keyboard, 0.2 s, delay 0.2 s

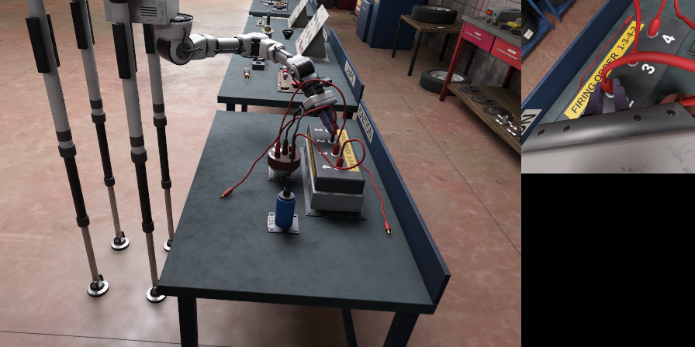R 277 551 1198, 49 70 -52, -73 0 -68, 18. Base. Camera 1502, 3 53 85, 100 -6 0

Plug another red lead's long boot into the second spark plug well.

> d1 f11 s1 x18
